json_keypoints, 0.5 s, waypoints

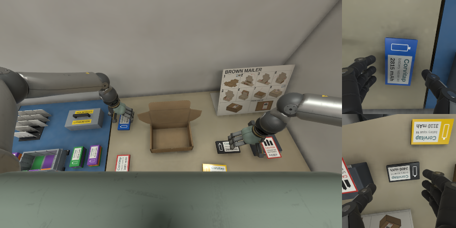R 338 -349 152, 0 0 -100, -1 100 0, 91, tips 0 -55 145, 23 54 146, 0 54 147, -23 54 146. L 531 296 58, 0 0 -100, -1 100 0, 91, tips 0 55 145, 23 -53 147, 0 -53 147, -23 -54 147. Base. Head 0 60. Camera 122 -1 814, 50 0 -87, 0 -100 0
{"right": {"points": [338.1, -349.1, 272.4, 338.1, -404.2, 152.2, 337.3, -293.1, 152.7], "thumb": [0.0, -55.2, 145.1], "index": [23.0, 53.6, 146.4], "middle": [0.0, 53.5, 146.8], "ring": [-23.0, 53.8, 146.5]}, "left": {"points": [531.1, 296.4, 178.2, 530.8, 351.7, 58.2, 531.4, 241.1, 58.2], "thumb": [0.0, 55.0, 145.2], "index": [23.0, -53.2, 146.9], "middle": [0.0, -53.3, 147.0], "ring": [-23.0, -53.9, 146.9]}, "base": [0.0, 0.0, 0.000], "head": [0.001, 1.046]}

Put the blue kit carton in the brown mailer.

{"right": {"points": [338.4, -348.2, 272.1, 338.9, -404.2, 152.2, 336.6, -292.5, 152.1], "thumb": [0.0, -55.6, 145.1], "index": [23.0, 53.9, 146.4], "middle": [0.0, 54.3, 146.7], "ring": [-23.0, 53.5, 146.4]}, "left": {"points": [530.8, 296.9, 145.6, 530.0, 352.6, 25.5, 532.3, 241.0, 25.6], "thumb": [0.0, 55.2, 145.1], "index": [23.0, -53.6, 146.9], "middle": [0.0, -53.8, 146.9], "ring": [-23.0, -53.5, 146.9]}, "base": [-0.1, -0.1, 0.000]}
